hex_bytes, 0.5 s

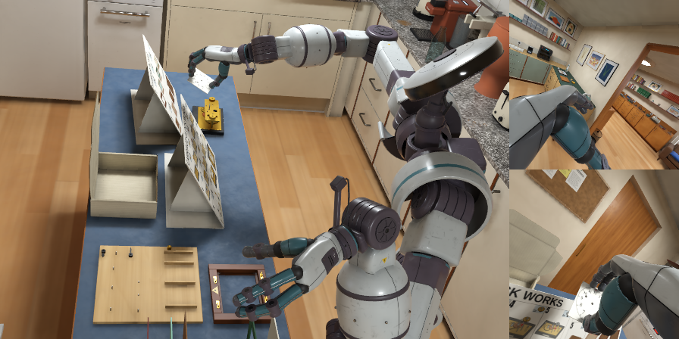R -24 1040 1953, -37 91 19, -89 -41 22, 61, tips 20 18 153, 34 96 155, 9 101 154. L 107 787 776, -90 44 3, 9 11 99, 119, tips 21 14 152, 30 -130 154, 6 -130 154. Base. Camera 1396, 9 58 81, 99 -15 0

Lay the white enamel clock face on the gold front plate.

37C720BB69B489F6A59D1800800800800800800800800800800800800800800800000800800800800800800800800800800800800
